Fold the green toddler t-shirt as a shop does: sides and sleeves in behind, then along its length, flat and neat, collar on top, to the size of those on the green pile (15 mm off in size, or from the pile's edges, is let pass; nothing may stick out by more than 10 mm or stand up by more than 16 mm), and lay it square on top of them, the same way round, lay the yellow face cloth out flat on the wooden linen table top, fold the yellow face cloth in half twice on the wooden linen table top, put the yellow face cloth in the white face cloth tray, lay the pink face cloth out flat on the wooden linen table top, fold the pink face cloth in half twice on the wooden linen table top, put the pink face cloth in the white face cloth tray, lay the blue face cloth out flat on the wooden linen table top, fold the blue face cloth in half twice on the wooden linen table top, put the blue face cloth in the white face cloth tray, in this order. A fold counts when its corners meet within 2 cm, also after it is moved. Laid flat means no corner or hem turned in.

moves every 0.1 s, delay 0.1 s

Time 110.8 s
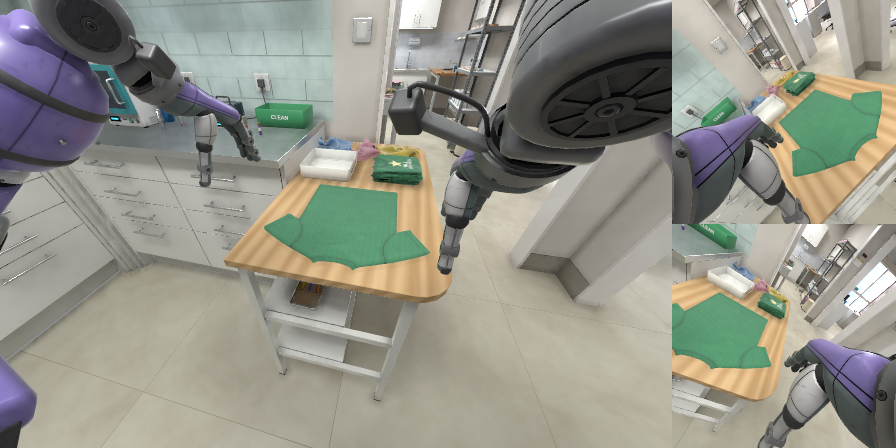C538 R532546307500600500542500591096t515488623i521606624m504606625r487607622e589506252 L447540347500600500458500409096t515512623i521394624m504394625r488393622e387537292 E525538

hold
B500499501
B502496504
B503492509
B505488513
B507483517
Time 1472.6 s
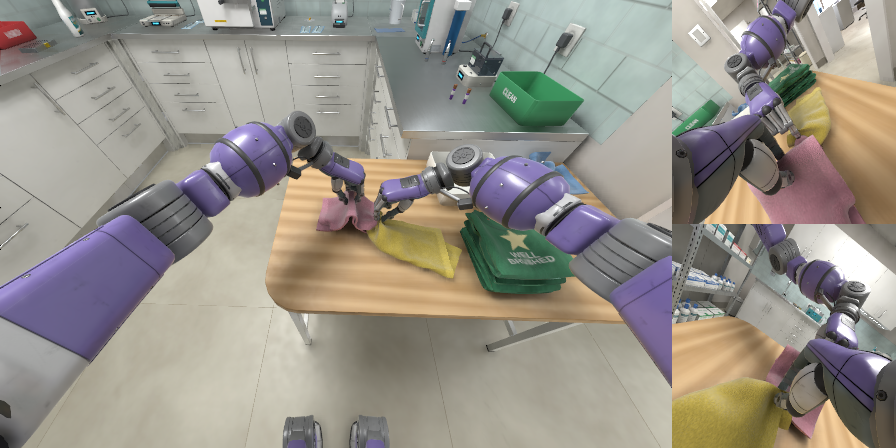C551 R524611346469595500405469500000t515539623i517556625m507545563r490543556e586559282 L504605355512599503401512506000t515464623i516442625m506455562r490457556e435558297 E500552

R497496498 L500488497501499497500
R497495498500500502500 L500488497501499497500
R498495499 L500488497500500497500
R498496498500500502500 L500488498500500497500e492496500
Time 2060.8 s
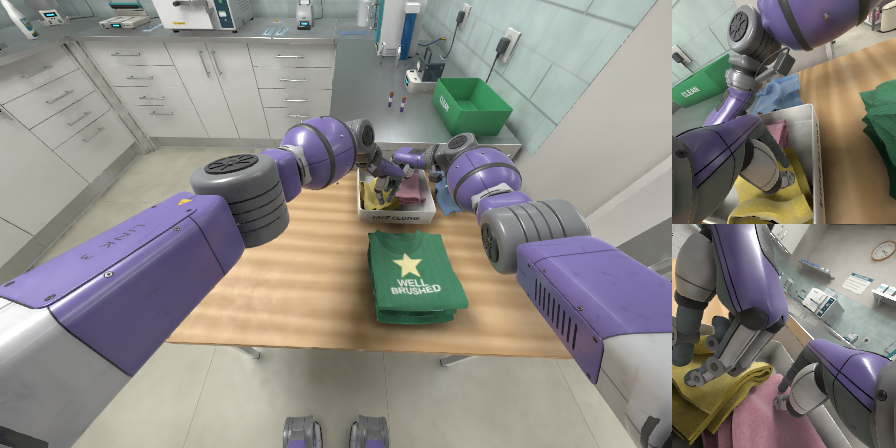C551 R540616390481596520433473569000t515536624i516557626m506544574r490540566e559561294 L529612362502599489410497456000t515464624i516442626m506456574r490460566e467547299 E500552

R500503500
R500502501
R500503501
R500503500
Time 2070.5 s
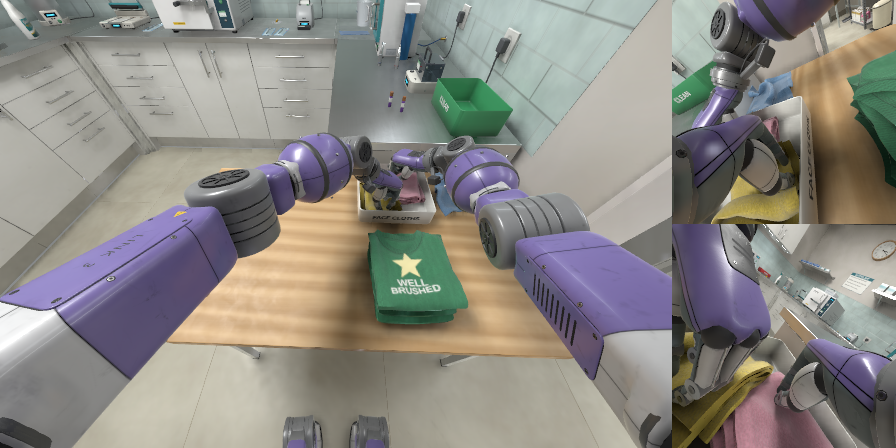C551 R540617390481596520433473569000t515540625i516552626m506544573r490540565e559560295 L529618361502600495408500460004t514466624i515438625m506456573r490460564e463552298 E500552

L501501498499502500500
L501501498
hold
L500501499
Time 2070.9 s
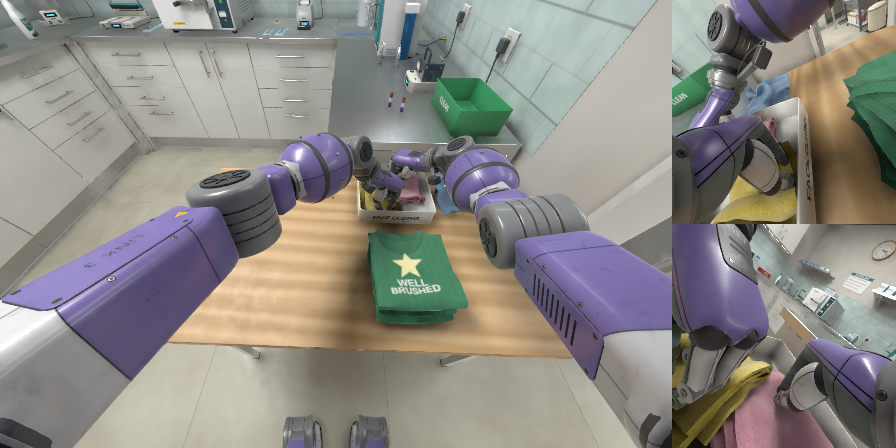C551 R540617390481596520433473569000t515540625i516552626m506544573r490540565e559560295 L530618360502600495407500462004t514466624i515438625m506456573r490460564e463552298 E500552

hold
hold
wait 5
R500498500 L500499500
R500496500i500499500r500500501 L500497500t501502500i500499500
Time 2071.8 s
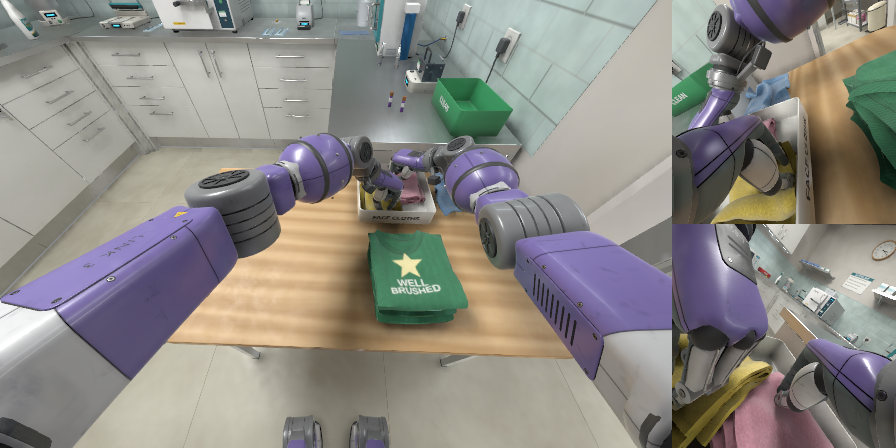C551 R540617390481596520433473569000t515540625i516552626m506544573r490540565e559560295 L530618360502600495407500462004t514466624i515438625m506456573r490460564e463553298 E500552

R500496500t500496500i499505500 L500496500t501504500i500498500m500500501r500500501
R500495500t500499500i500502500m500500501 L500496500t501505500i500497500m500500502r500500502
R500495500t500493499i499507499r500500501 L500495500t501506501i500495501
R500494500t500494500i499509500 L499494500i499497501
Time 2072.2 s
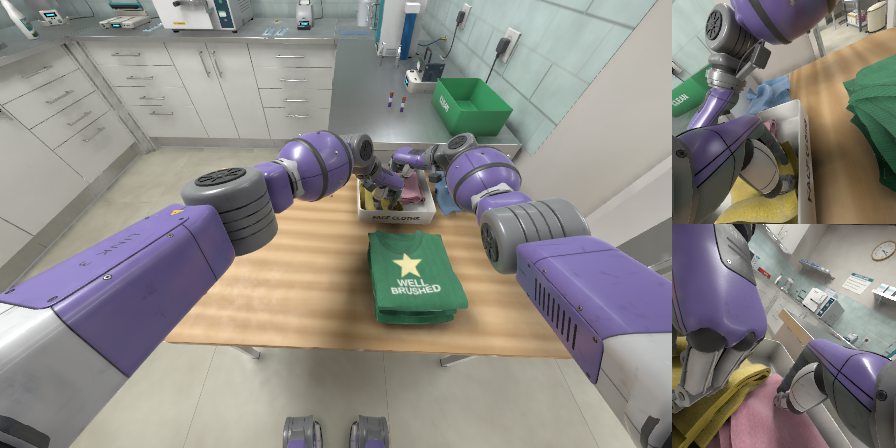C551 R540615390481596520433473569000t515538625i516552626m506544574r490540565e560561294 L530616359502600495407500462009t515470624i516436625m506456574r490460566e462552299 E500552

R500492500500502500500 L498492501500498500500
R499489500500504500500 L497489502499496501500t500501500
R499487499500505500500 L496487503499495501500
R499487499500505500500 L496486503499495501500
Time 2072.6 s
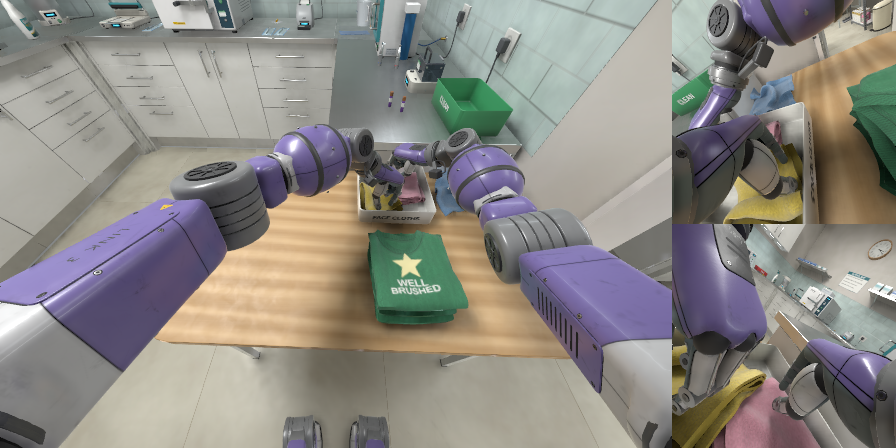C551 R540611390482596521436473572005t515532625i516561626m506544574r490540566e562565291 L529612360501600494409499458013t515473625i515434626m506456575r490460566e458550300 E500552

R499486499500505500500 L495486503499495501500
R498487499500505501500 L496487502498495501500t500499500
R496490500499506501500 L493490502498494500500
R494494501498507501500 L492493501498492499500
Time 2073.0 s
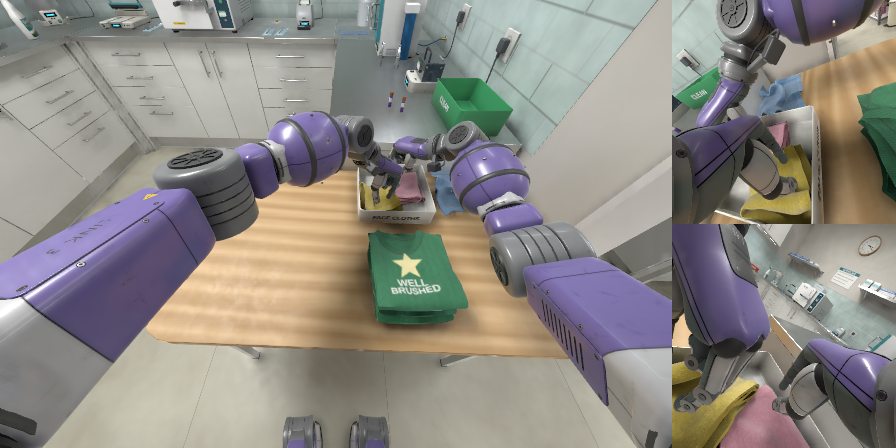C551 R539606389483596521442473577005t515532625i516561626m506544574r490540566e564568289 L527607361501600492413497452013t515472625i515434626m506456575r490460566e455547301 E500552

R492494503498509501500 L490493502498491499500
R492494503497509502500 L489493503497491499500i500501500
R492494503497509502500 L489494502497491499500e487493503
R493494503498509501500t500501500i500499500 L490494502497491499500
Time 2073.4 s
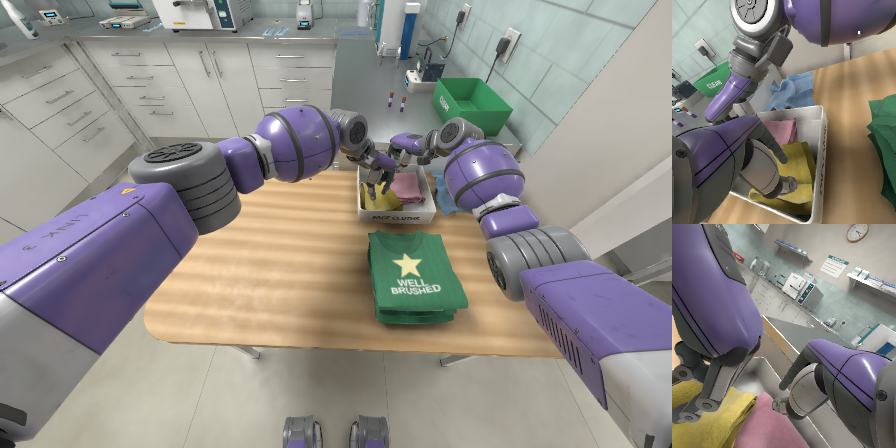C551 R536604390484597520452474584005t515532625i516561626m506544574r490540566e564569288 L523604362503599489419496442012t515472625i515434626m506456575r490460566e450546302 E500552

R492494502498509501500 L490494502498491499500t500499500
R492494502497509502500 L490494502498491499500
R492495503497509502500 L489494502497491499500
R493495503498510501500 L490494502497491499500i500501500
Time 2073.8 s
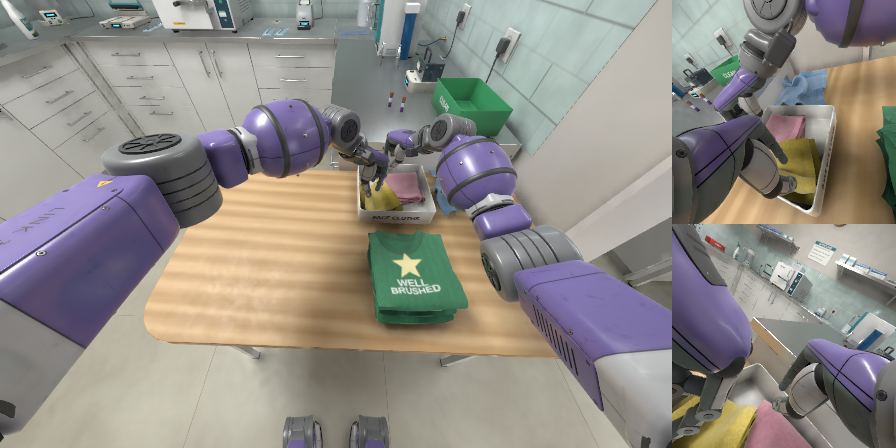C551 R533601391484597519464477590004t515533625i516560626m506544574r490540566e562570289 L519602362506599487427495432011t515471625i515435626m506456575r490460566e445543303 E500552

R492494503498510501500 L490494502498491499500
R493494502498509501500 L490494501498491499500
R495496502 L493496501
R498499501499502500500 L498499500499498500500
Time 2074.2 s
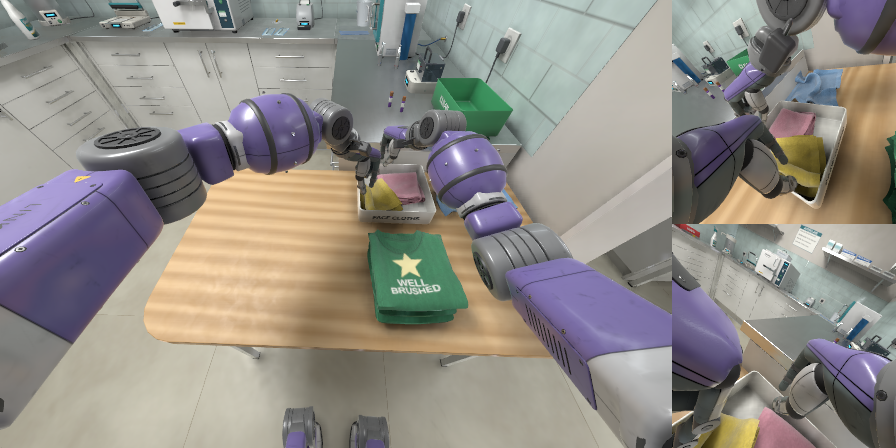C551 R530599392485597518476479595004t515533625i516560626m506544574r490540566e559570289 L515599363510598484436494424011t515471625i515436626m506456575r490460566e440542303 E500552

hold
hold
hold
B500496500
B500488500
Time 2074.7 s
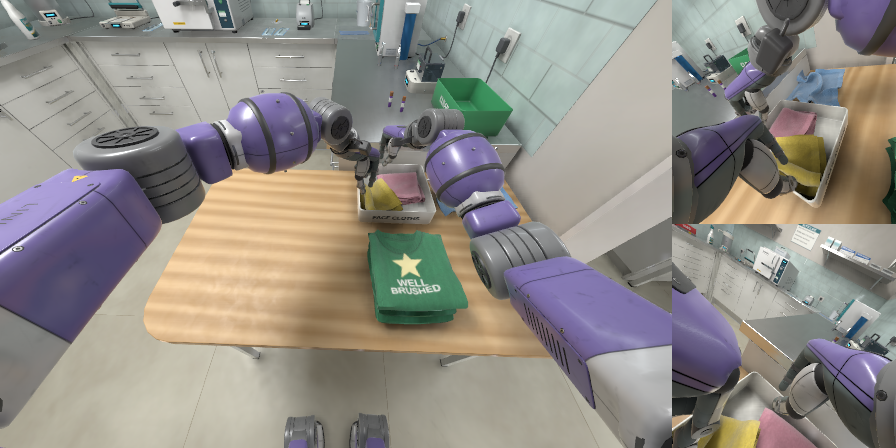C551 R530599392485597517476479595004t515533625i516560626m506544574r490540566e558569290 L515599363509598484436493424011t515471625i515436626m506456575r490460566e439541303 E500552

B500480500
B500473500
L501500500 B500469500
B500466501
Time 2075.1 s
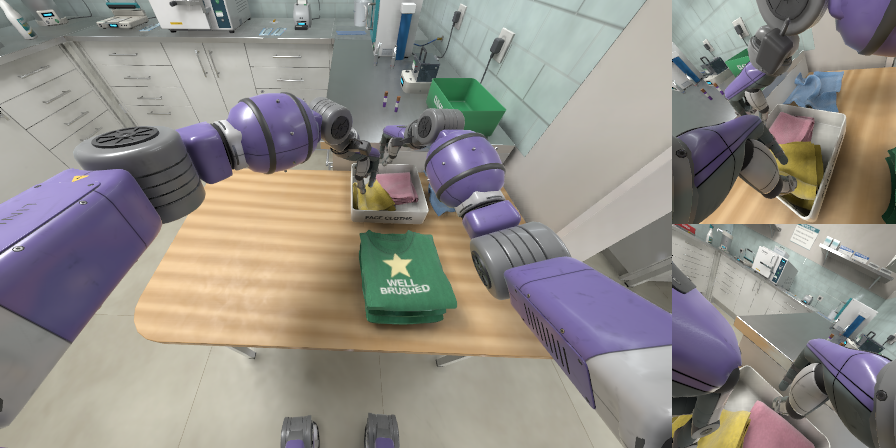C551 R530599392485597517476479595004t515533625i516560626m506544574r490540566e558569290 L515599363509598484436494424011t515471625i515436626m506456575r490460566e439541303 E500552

B500468501
B500471501
B500477500
B500485500
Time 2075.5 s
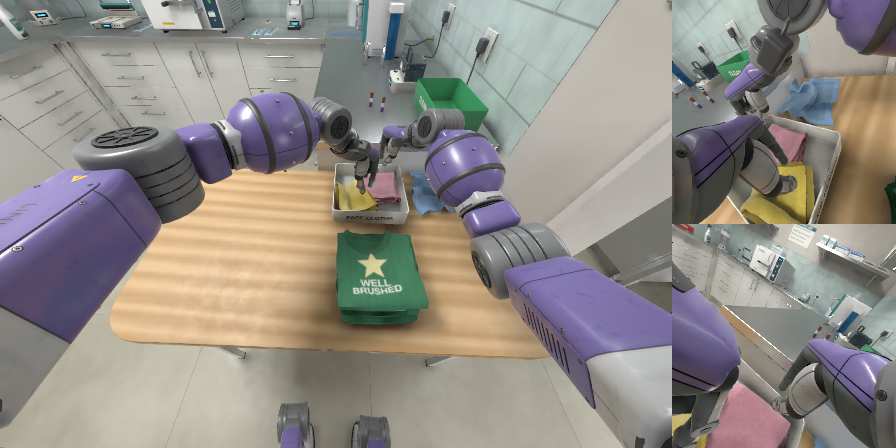C551 R530599392485597517476479595004t515533625i516560626m506544574r490540566e559569290 L514599363509598484436493424011t515471625i515436626m506456575r490460566e440541303 E500552

B500492500
hold
hold
hold
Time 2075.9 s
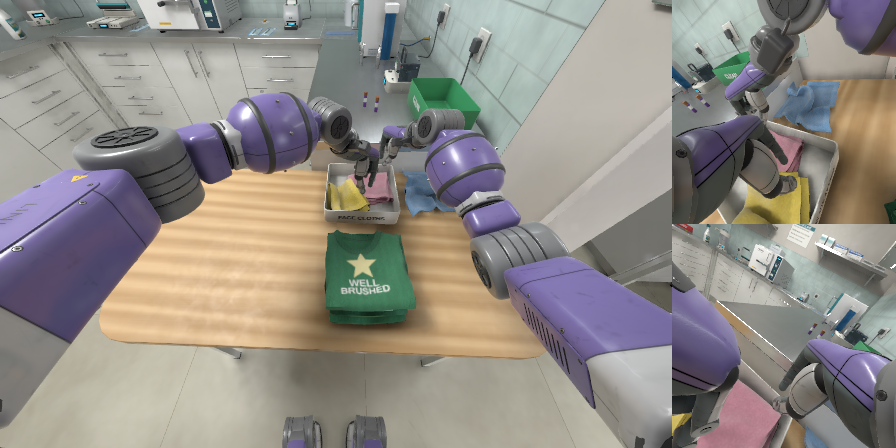C551 R530599392485597517476479595004t515533625i516560626m506544574r490540566e558569290 L515599363509598484436493424011t515471625i515436626m506456575r490460566e439541303 E500552

hold
L501500500
hold
hold
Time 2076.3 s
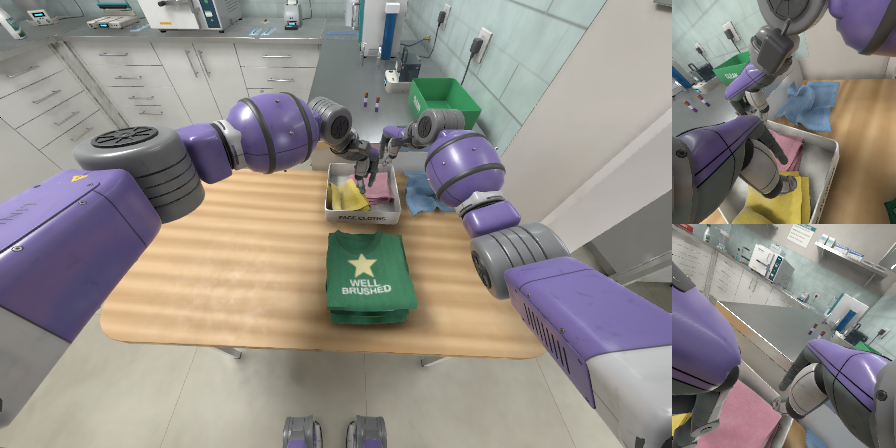C551 R530599392485597517476479595004t515533625i516560626m506544574r490540566e558569290 L515599363509598484436493424011t515471625i515436626m506456575r490460566e439541303 E500552

hold
R500503501500501500500t500501500 L500502500499499499500
R499506501i500498500 L501504500498498498500t499499500
R498509502499502501500t500502500i500499500 L501506501497497497500
R498510502499502502500t500501500i500498500 L501506501497496497500t500499500
